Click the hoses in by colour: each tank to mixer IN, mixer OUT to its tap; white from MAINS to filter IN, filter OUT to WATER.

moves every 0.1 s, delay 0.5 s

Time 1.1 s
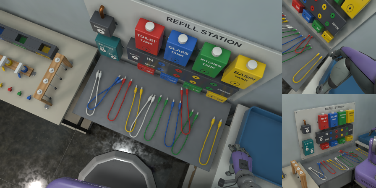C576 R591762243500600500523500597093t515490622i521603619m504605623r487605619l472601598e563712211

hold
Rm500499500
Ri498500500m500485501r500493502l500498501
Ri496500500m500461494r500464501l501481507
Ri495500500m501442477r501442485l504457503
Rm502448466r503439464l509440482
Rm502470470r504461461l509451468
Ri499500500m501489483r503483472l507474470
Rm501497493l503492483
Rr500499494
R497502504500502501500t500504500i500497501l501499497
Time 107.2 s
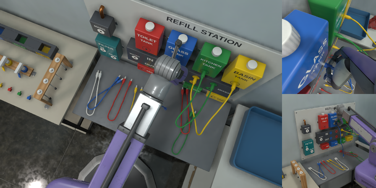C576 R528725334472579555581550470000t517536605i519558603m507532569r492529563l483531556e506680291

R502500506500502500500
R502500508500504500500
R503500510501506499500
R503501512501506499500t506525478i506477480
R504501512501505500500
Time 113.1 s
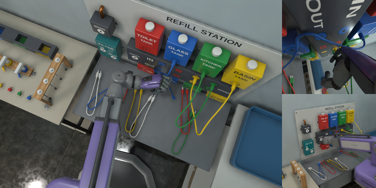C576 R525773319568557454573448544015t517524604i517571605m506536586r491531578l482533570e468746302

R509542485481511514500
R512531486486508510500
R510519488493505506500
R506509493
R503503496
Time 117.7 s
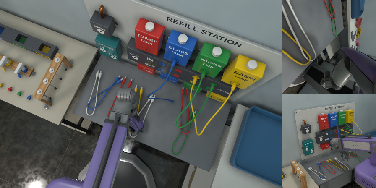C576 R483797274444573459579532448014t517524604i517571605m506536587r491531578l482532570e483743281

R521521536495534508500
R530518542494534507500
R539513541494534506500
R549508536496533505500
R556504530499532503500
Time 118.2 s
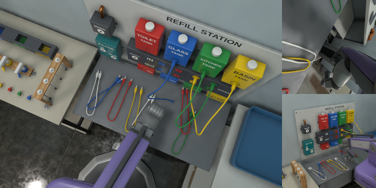C576 R488804273418558504529546416014t517524604i517571605m506536587r491531578l482532570e508752273

R560501526502530499500
R561500526504528495500
R560500528505525490500
R555500530505523488500
R543501530505519489500
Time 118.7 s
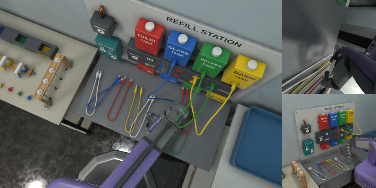C576 R507811294427551545471537412014t517524604i517571605m506536587r491531578l482532570e536763278

R528501528505515492500
R512502520503508495500
R502502512
R498501506501501498500
hold
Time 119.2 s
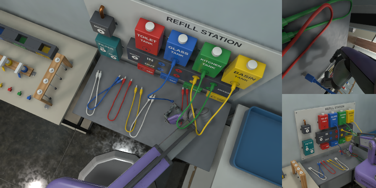C576 R537812309460553575441547435014t517524604i517571605m506536587r491531578l482532570e553761276

hold
hold
hold
hold
R499499500
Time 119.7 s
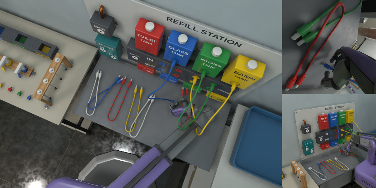C576 R542813317471552580437553443014t517524604i517571605m506536587r491531578l482532570e553761278

hold
R499499500
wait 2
R496502500
R493505501
R489507504
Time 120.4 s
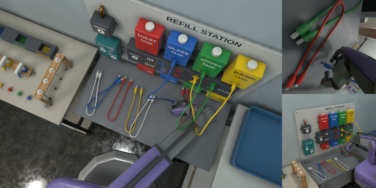C576 R542813317472552580437553443014t517524604i517571605m506536587r491531578l482532570e553761278

R488507507
R490506507500499501500
R494504506
R497501503500500500500
hold
hold
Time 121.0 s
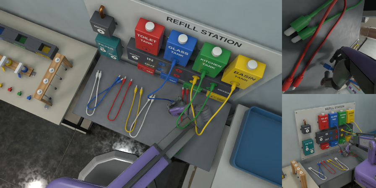C576 R538815319472552580437553443014t517524604i517571605m506536587r491531578l482532570e549763279

hold
hold
hold
hold
Rt500502500i500497500
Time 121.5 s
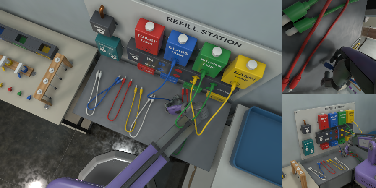C576 R537816321471552580437553443014t517524604i517571605m506536587r491531578l482532570e548764281

Rt500505500i500495500
Ri500495500
Rt500504500i501495499
Ri501495499
Rt500502500i501495499
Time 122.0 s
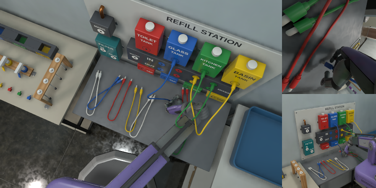C576 R537816321471552580437553443014t517524604i517570605m506536587r491531578l482532570e548764281

Rt500502500i500495499
Rt500503500i500495499
Rt500503500i500495499
Rt500502499i500499499
Rt502511494i503489493m500499497r500499497l501500498
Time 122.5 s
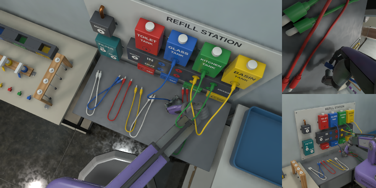C576 R537816321471552580437553443004t517530604i518563605m506536587r491531578l482532570e548764281

Rt503521487i505481485m500498496r500499496l502499496
R500499499t504527482i505476478m500498496r500499496
R502496497t504527481i502477479m500498496r500499496l502499496
R502493493499499501500m500498496r500499496l502499496
R499490487496499503500t505527480i505478481m500499496r500499496l501499496
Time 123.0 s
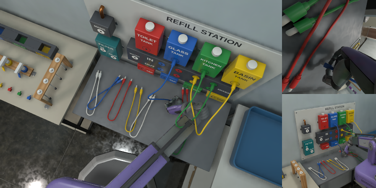C576 R537816321471552580437553443000t517533603i520559604m506536586r491531578l482532570e548764281

R491491482491497506500t505527479m500499496r500499496l501499496
R477494478484495510500i505477480m501499496r500499496
R464497476478493511500i506477479m501499496r500499496l501500497
R455500475474491509500t506526478m500499496r500499496
R453501475473489504500m500499496r500499496
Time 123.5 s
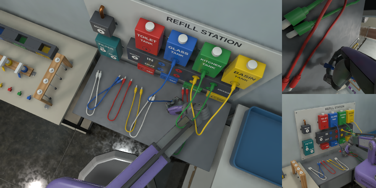C576 R537814318469553579437551441000t516535605i520557602m506533580r492529572l484530563e549762280

R455500477473488497500m500500497r500500496l500501499
R460497478475487490500
R471493482480486483500m500501498l500501499
R482489486485485479500
R492484490490484476500
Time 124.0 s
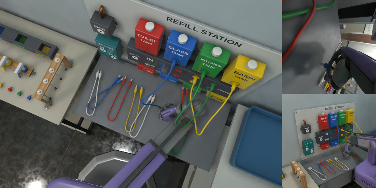C576 R519814305453572552440518422000t516536605i519557603m507532574r492528568l484530559e541762285

R499478493493482476500m500500499r500501498
R506469497496480476500
R510462499498478479500
R515454501500476483500
R518447503503474487500
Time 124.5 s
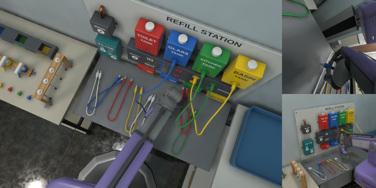C576 R507811296471594515463504407000t516536605i519557603m507532571r492528565l483531557e516753295

R519445508508474492500
R516448511513475498500
R513452515517476503500
R509459518520479507500t505527477i506476478r499500498
R505466522523481511500
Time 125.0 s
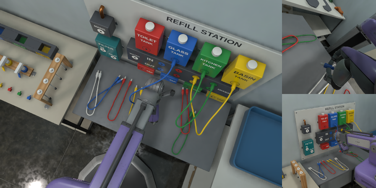C576 R514791295499600509504509400000t516536605i519557603m507532570r492529565l483531557e499734296

R501472524524483513500
R498475526524484515500
R495477527524485516500
R494479527525487516500
R493480527526488517500
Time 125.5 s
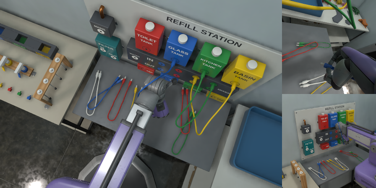C576 R519768304486593535538538416000t516536605i519557603m507532570r492529565l483531556e501712286

R493480526526489518500
R492480526526490518500
R493482525525492518500
R495484523523493516500
R499486523519495513500
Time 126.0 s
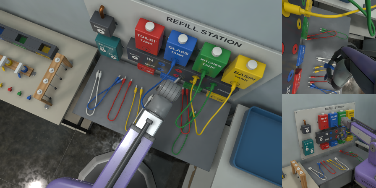C576 R515756319453565560540576449000t515536605i519557603m507532570r492529564l483531556e511705279

R503490520513498509500
R505495516
R504498510503500502500
R502499504501500501500
hold
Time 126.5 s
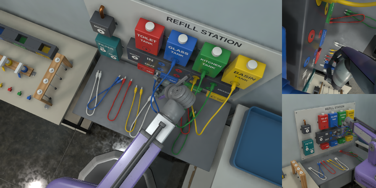C576 R511747331432523569521597487000t515536605i519557603m507532570r492529564l483531556e521709278

hold
hold
R500499500
R500499500500501500500
R501499500500504500500
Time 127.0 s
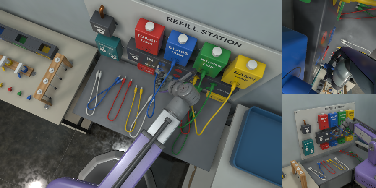C576 R513745336430516570516598493000t515536605i519557603m507532570r492529564l483531556e524711281

R502499500501508499500
R503499501501512499500
R503499502501513499500
R503500502501510500500
R502500503501506500500
R503500505
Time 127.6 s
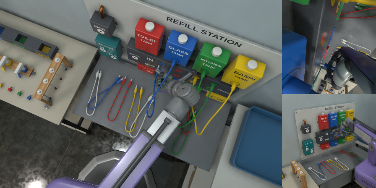C576 R513745337434516574516598493000t515536605i519557603m507532570r492529564l483531556e523711280

R503499507
R504499507
R503499507
R503499507
R502499506
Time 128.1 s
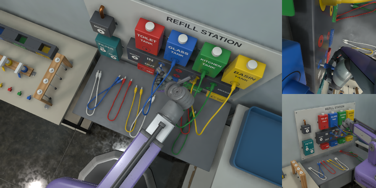C576 R515746339446515583515598492000t515536605i519557603m507532570r492529564l483531556e519711278

R502499504
hold
hold
Rr500500498l500500501
Rt507523481i505478482m500500502r500500501l500500502
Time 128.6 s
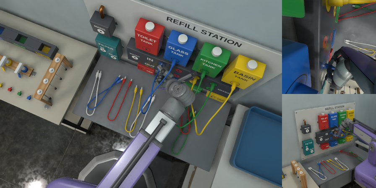C576 R516745341446516583515598491000t513537605i519558603m507532570r492529564l483531556e521711280

Rt506512492i502490493m500502508r500500503l501499505
Rt504499498i499504500m499503513r500501509l500501511
Rt504494500i499507502m499502508l500502512
Rt504493500i499507502l499502511
Rt503493501i499506502m500501503r500501503l500502508
Rt501498500i500502501r499501503l500502505
Rm500501503l501502504
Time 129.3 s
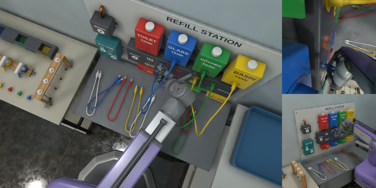C576 R516745341446515583515598492000t514536605i519559603m507534577r492529569l483530561e521711280

Rt499502499i500499499m500501503r499501501
R499500498i500499499l501501501
R497500497501502499500m500501502l502501500
R496500496502503499500m500500502
R496500497502503499500m500500501
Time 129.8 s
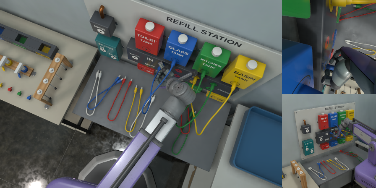C576 R517745342446515583515598492006t518529605i518566605m506535584r491531578l481533573e521711281

R498499498501503500500l502500499
R498499498l503500499
Rl503500499
Rl503500499
hold
hold
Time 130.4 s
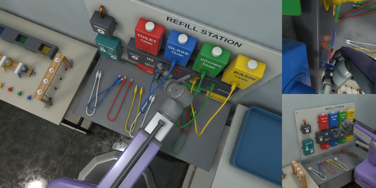C576 R515746341449514585516598493005t518531604i518565605m506536587r491532578l481533573e518712279

Rt500502500i500498500l501500499
Rt500505500i500496500
Ri500496500l501500500
Ri501495499l501500500
Rt500497500i501495499
Rt501504497i502493496m500500499r500499499l501500499
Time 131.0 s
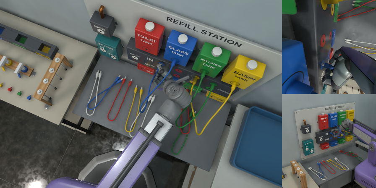C576 R515746341450514585516598493004t518531604i518565605m506536587r491532578l482532571e518712278

Rt502516490i503483488m500499496r500499496l501500497
Rt503526482i505477479m500498496l502499496
R501499500t503527481i505476479m500498496r500499496l502499496
R501499502499498500500t504528479i505478481m500498496r500499496l502500496
R502499504497497501500m500498496r500499496l501500496
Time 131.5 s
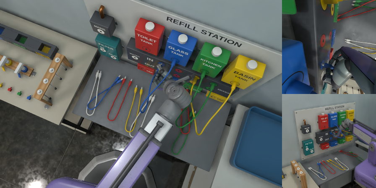C576 R515746341450514585516598493000t518534604i519560604m506536586r491531578l482532570e517712278

R502499508495495502500t505528478m500499496r500499496l501500496
R503498511494495503500t505528477i506477480m500499496r500499496l501500496
R504498513495496503500m500499496r500499496l501500496
R504499513496498502500t506527478m500499496r500499496l501500497
R503499512497499501500m500499496r500500496l500500497
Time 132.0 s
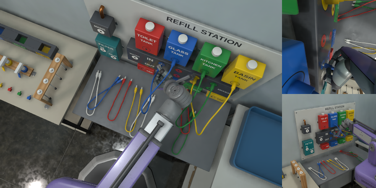C576 R515745341448515584516598492000t516536605i519557602m507533580r491530573l483531564e519711279

Rm500500496r500500496
R501500509
R501501508501499500500m500500497r500500497
R501502508
R501502508501498500500
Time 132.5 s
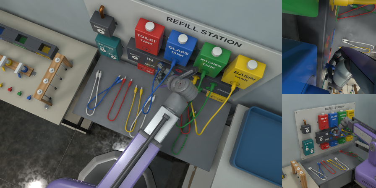C576 R516745343443520580512598484000t513538604i519559603m507532574r492529567l483531558e523709285

R500502505502498499500
R498502502503498498500
R497501500503499498500
R497501499503499499500
R497500499
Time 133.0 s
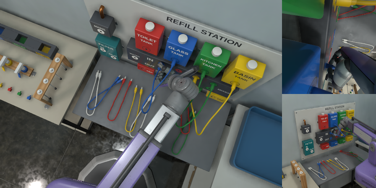C576 R517745343442519579512598485000t513538604i519559603m507532570r492529565l483531556e524710286

hold
hold
hold
Rm500501500
Rt506521484i505481486m500501503r500500501l500500502
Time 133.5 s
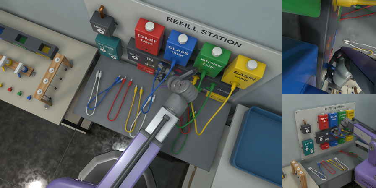C576 R516745342442517580515598490000t515537605i519558603m507532570r492529564l483531556e523711283

Rt504508494i501494496m500502511r500500505l500500509
Rt502495499i499506502m500502509r500501509l500501509
Rt502491501i498508503m499503512l500501511
Rt501491501i498509503
Rt501494500i499506502r500501503l500501506
Rt501499499i500501500m500501503r499501503l500501503
R500499499m500501503r499501503l500501504
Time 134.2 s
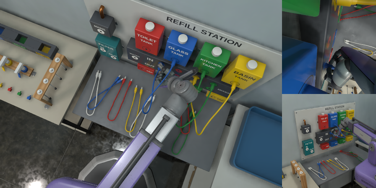C576 R516745342442517579515598490000t516536604i519559602m507533578r492529570l483531562e523711283

R503499497t500502500m500502503r499502502l500501503
R506498493l500501503
R511494486m500501501r500501500l500501501
R514489479r500500499l501500500
R514484474m500499499r500499499l501500499
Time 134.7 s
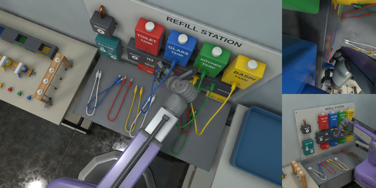C576 R516745342441517579515598490008t518528604i518567605m506536586r491531577l482532570e523711283

R511483472499500500500
R506486470495502501500
R501491469490504502500
R495500467482508503500r500500499
R490506464474512503500
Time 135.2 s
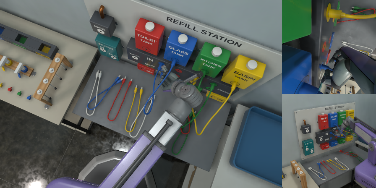C576 R521742335442517579515598490007t518529604i518567605m506537587r491532579l482532571e527708276

R487509458469514502500
R488509452468513501500
R493511446471506500500
R501514442476498499500
R509518442486486499500
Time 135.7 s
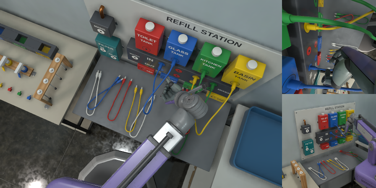C576 R521740319449533579509594467007t518530604i518567605m506536587r491532579l482532571e524700268

R515522445495475501500
R518523451504469503500
R519523457510467505500
R519521461515468505500
R518519465518469505500
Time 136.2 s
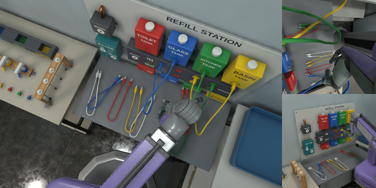C576 R520747291453564561508572431007t518529604i518567605m506536587r491532578l482532571e520698261

R517518468522471504500
R516518471524473502500
R515519476526474499500
R513521482527476496500
R513525490527477492500
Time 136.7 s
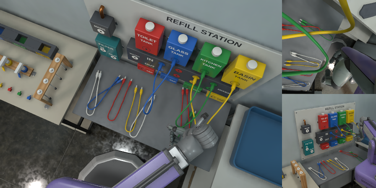C576 R528757269422550538534584458007t518529604i518567605m506536587r491532578l482532571e534709245

R512529496528479488500
R512533506527482484500
R511537514526485480500
R511541525524489477500
R511545533523493475500
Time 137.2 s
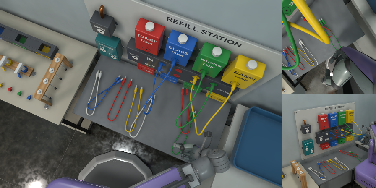C576 R535767257410539520542589516007t518529604i518567605m506536587r491532578l482532571e544722230

R511546541519499476500
R510546546514505478500
R511543551510511481500
R512539553506514484500
R514532557503515487500
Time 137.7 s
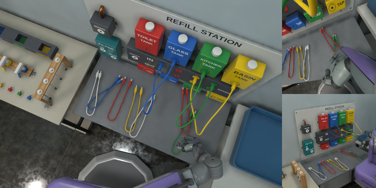C576 R541788266422560520557554561007t518529604i518567605m506536587r491532578l482532571e542739227

R515524560501515489500
R517516564500513490500
R516510566498510492500
R514507561497507494500
R510507553497505495500
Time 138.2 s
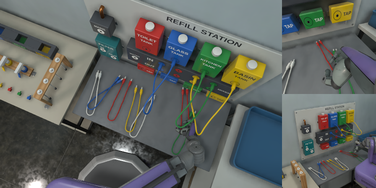C576 R549809292447575539578525557007t518529604i518567605m506536587r491532578l482532571e535757241

R505506535498503497500
R501505521
R500503508
hold
hold
